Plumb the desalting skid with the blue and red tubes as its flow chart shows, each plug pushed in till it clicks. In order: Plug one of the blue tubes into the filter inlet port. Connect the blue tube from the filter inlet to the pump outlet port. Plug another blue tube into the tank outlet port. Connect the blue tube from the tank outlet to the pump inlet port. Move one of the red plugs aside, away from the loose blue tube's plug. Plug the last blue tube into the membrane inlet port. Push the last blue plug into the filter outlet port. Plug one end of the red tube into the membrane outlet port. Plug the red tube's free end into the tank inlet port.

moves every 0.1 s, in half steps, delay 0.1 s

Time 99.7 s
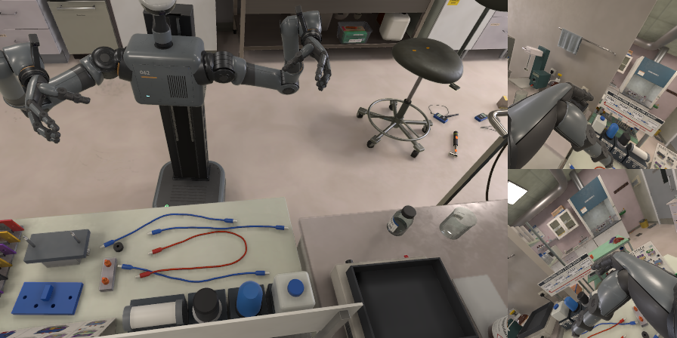C552 R397642402590532470469499405096t517487622i529606624m506607625r482607621e322699477 L547643456443538428427515566096t517513622i529394624m506393625r482393621e554714542

hold
R500496500 L500496500
R500488500e500488500 L500488500e500488500
R500476500e499476502 L500476500e499476502
R499464502e499464502 L499464502e499464502
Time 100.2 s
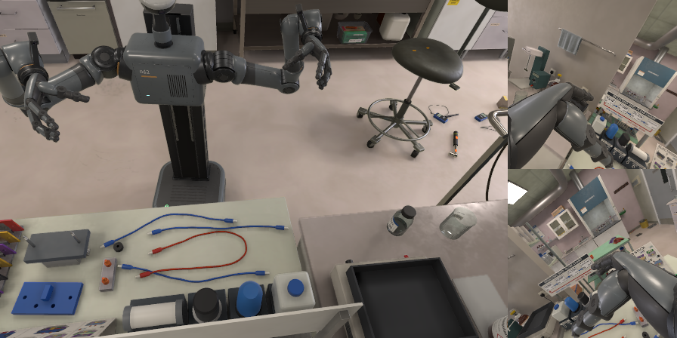C552 R397640402590532470469499405096t517487622i529606624m506607625r482607621e323698477 L547641455443538428427515566096t517513622i529394624m506393625r482393621e554713542

R499454502e501456498 L499454502e501456498
R500446500e501448496 L500446500e504448495
R500452500e501454496 L500452500e503452497
R500462500e501462498 L500462500e500462500
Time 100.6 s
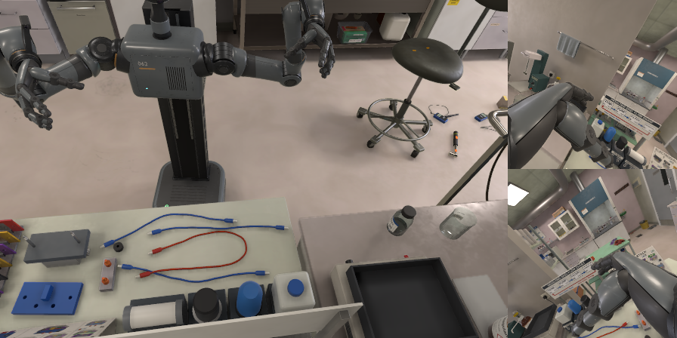C552 R397630403590532470469499405096t517487622i529606624m506607625r482607621e323688477 L547631456443538428427515566096t517513622i529394624m506393625r482393621e554704541

R500462500e500464500 L500462500e500464500
R500462500e500462500 L500462500e500464500
R500464500e499464502 L500464500e500464500
R500466500e499466502 L500466500e499466502
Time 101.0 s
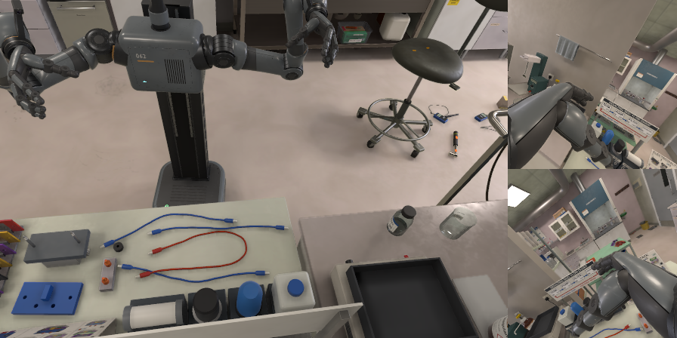C552 R397622402590532470469499405096t517487622i529606624m506607625r482607621e323679477 L547624456443538428427515566096t517513622i529394624m506393625r482393621e555695541

R500466500e499466502 L500466500e499466502
R500464500e500464500 L500462500e500464500
R499464502e500464500 L499464502e500464500
R499466502e500466500 L499466502e499468502
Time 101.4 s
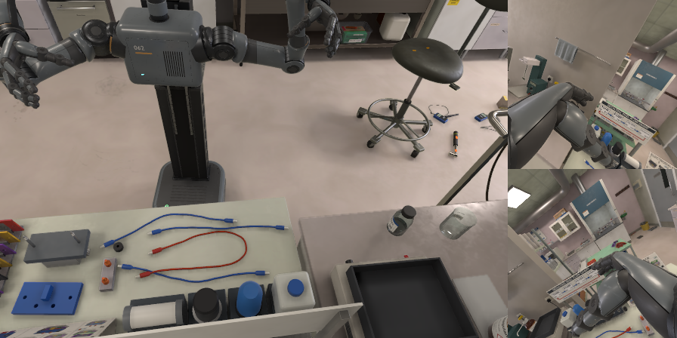C552 R397614402590532470469499405096t517487622i529606624m506607625r482607621e323672477 L547615456443538428427515566096t517513622i529394624m506393625r482393621e555687541

R500466500e500466500 L500466500e498466499
R500460500e500460500 L500460500e500460500
R500460500e500460500 L500460500e500460500
R500462500e500462500 L500462500e500462500
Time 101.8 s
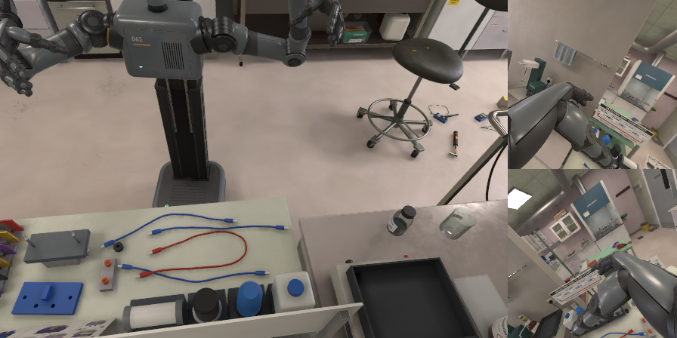C552 R397605402590532470469499405096t517487622i529606624m506607625r482607621e323664477 L547607456443538428427515566096t517513622i529394624m506393625r482393621e554679541

R500468500e499466502 L500468500e497468501
R500478500e498476506 L500478500e496478505
hold
hold
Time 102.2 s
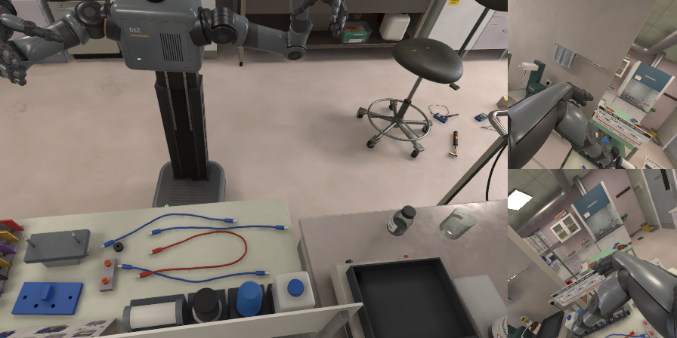C552 R397600403590532470469499405096t517487622i529606624m506607625r482607621e323656477 L547601456443538428427516566096t517513622i529394623m506393625r482393621e554672542

hold
hold
hold
B500500501
B502500507
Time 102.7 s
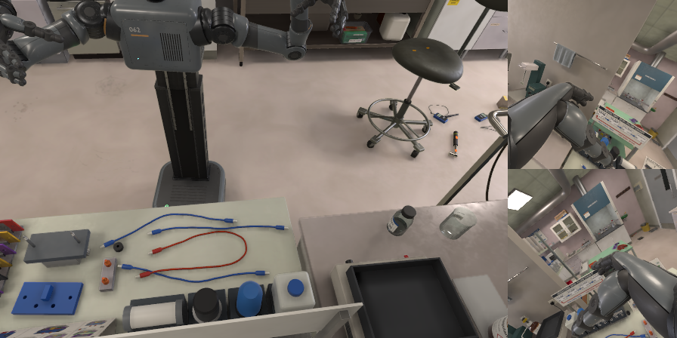C552 R397600402590532470469499405096t517487622i529606624m506607625r482607621e323656477 L547601455443538428427515566096t517513622i529394624m506393625r482393621e554672542

B506500520
B511500536
R507502494 L505502498 B515501549
B518501559
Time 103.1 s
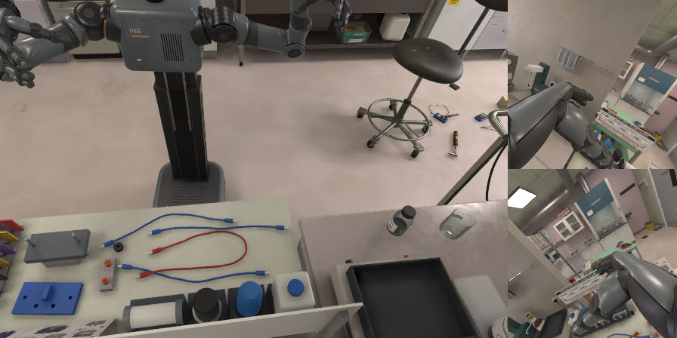C552 R404599399591532475474499404096t517487622i529606624m506607625r482607621e326656469 L551600460447538425423516562096t517513622i529394624m506393625r482393621e554672546

B520501566
B522501571
R501498503 B523502574
B523502574
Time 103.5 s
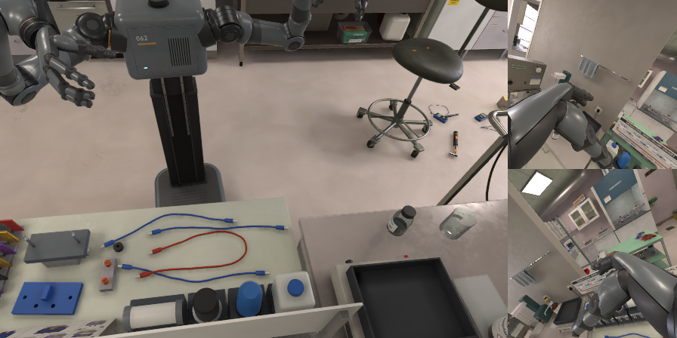C552 R431600389594532490490499400096t517487622i529606624m506607625r482607621e344656442 L566601474460538417414515549096t517513622i529394623m506393625r482393621e553672561

L502500501 B521502570
B519501562
B517501554
B514501544
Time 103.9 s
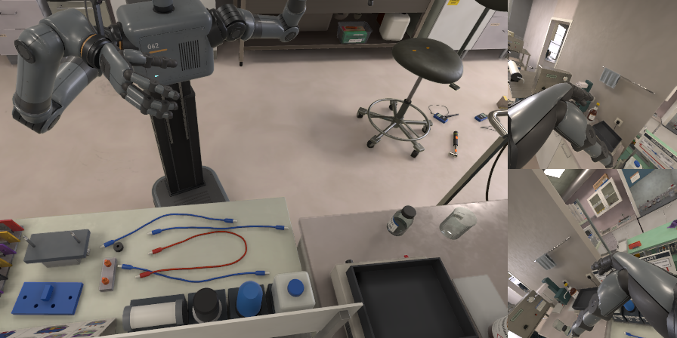C552 R470600383594532513514499401096t517487622i529606624m506607625r482607621e370656417 L581601498481539410405515527096t517513622i529394623m506393625r482393621e548672578

R493498501 L494496500 B510501532
B505501517
R493498500 L496498498 B505500504
B515500499
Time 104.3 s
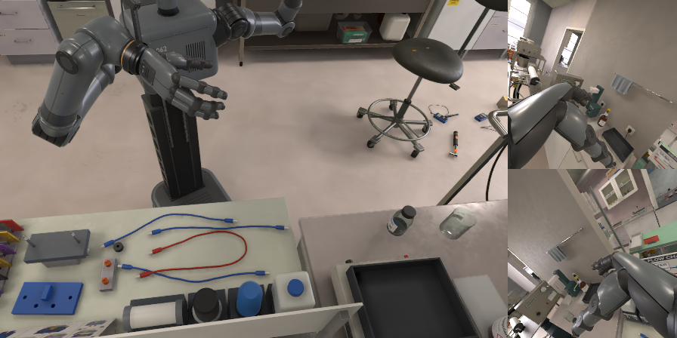C552 R487600383592532523524499403096t517487622i529606624m506607625r482607621e383656407 L585601508490538408403515517096t517513622i529394624m506393625r482393621e544672585

B530500498
B543500499
B550500499
B549500499
